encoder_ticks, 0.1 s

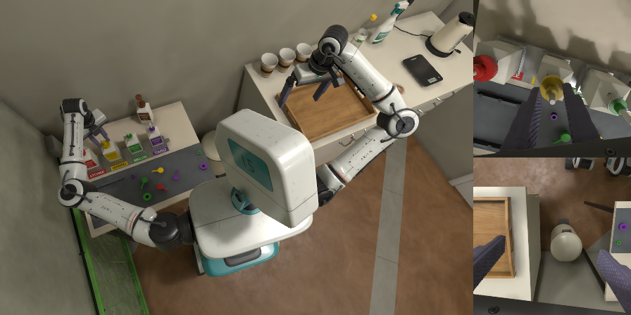R joints 156 49 -119 94 -48 111 -138, 360 -289 521, 0 0 -100, 0 100 0, 128. L joints 75 54 -67 64 78 -96 -139, 542 461 192, 0 0 -100, 56 -83 0, 30. Torso joints 401. Base. Camera -61 159 1231, 34 -22 -91, -29 -95 12
3824,2605,692,3123,1506,3310,482,128,2907,2662,1284,2775,2930,955,471,30,401,0,0,2048

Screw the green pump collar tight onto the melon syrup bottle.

3825,2606,692,3123,1506,3310,482,128,2920,2662,1288,2777,2930,938,472,30,402,0,0,2048
